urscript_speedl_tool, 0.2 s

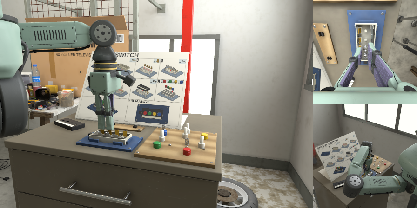R -138 195 619, 0 100 2, -27 2 -96, 14. Base. Camera 246, 0 22 98, 100 -1 0

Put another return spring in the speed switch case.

speedl(in_tool([0.126, -0.018, -0.064, -0.02, -0.03, 0.00]), a=5)
rq_move(214)
set_base([0.000, 0.000, 0.00])
